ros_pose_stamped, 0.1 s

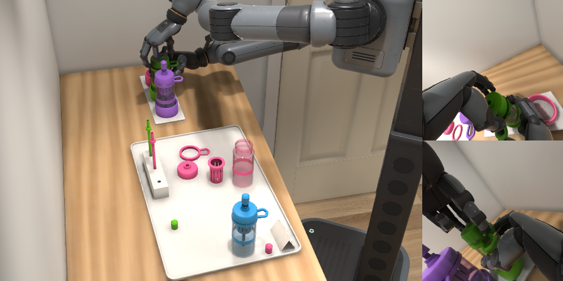R 669 39 89, 24 94 -25, 97 -25 0, 50, tips 16 11 124, 26 77 125, 6 79 125, -14 43 56. L 670 42 150, 0 0 -100, -57 -82 0, 61, tips 17 -8 124, 27 -85 125, 6 -85 125, -13 -40 66. Camera -85 1511 1183, 28 -72 -64, -93 -37 0
right_pose: {position: {x: 0.6692, y: 0.0393, z: 0.0887}, orientation: {x: -0.627, y: -0.483, z: -0.482, w: 0.375}}
right_gripper: {position: 0.0503}
right_thumb: {thumb_x: 0.0163, thumb_y: 0.0112, thumb_z: 0.1235}
right_index: {index_x: 0.0263, index_y: 0.0774, index_z: 0.1245}
right_middle: {middle_x: 0.0056, middle_y: 0.0787, middle_z: 0.1248}
right_ring: {ring_x: -0.0136, ring_y: 0.0431, ring_z: 0.0561}
left_pose: {position: {x: 0.6704, y: 0.0424, z: 0.1496}, orientation: {x: -0.954, y: 0.300, z: 0.003, w: 0.000}}
left_gripper: {position: 0.0611}
left_thumb: {thumb_x: 0.0165, thumb_y: -0.0076, thumb_z: 0.1236}
left_index: {index_x: 0.0271, index_y: -0.0854, index_z: 0.1248}
left_middle: {middle_x: 0.0056, middle_y: -0.0852, middle_z: 0.1246}
left_ring: {ring_x: -0.0131, ring_y: -0.0404, ring_z: 0.0662}

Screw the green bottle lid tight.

right_pose: {position: {x: 0.6692, y: 0.0393, z: 0.0885}, orientation: {x: -0.628, y: -0.483, z: -0.482, w: 0.374}}
right_gripper: {position: 0.0358}
right_thumb: {thumb_x: 0.0180, thumb_y: 0.0411, thumb_z: 0.1177}
right_index: {index_x: 0.0253, index_y: 0.0632, index_z: 0.1223}
right_middle: {middle_x: 0.0056, middle_y: 0.0625, middle_z: 0.1203}
right_ring: {ring_x: -0.0134, ring_y: 0.0432, ring_z: 0.0561}
left_pose: {position: {x: 0.6696, y: 0.0425, z: 0.1486}, orientation: {x: -0.992, y: 0.125, z: 0.005, w: 0.003}}
left_gripper: {position: 0.0594}
left_thumb: {thumb_x: 0.0165, thumb_y: -0.0102, thumb_z: 0.1236}
left_index: {index_x: 0.0269, index_y: -0.0830, index_z: 0.1248}
left_middle: {middle_x: 0.0056, middle_y: -0.0822, middle_z: 0.1246}
left_ring: {ring_x: -0.0135, ring_y: -0.0403, ring_z: 0.0661}
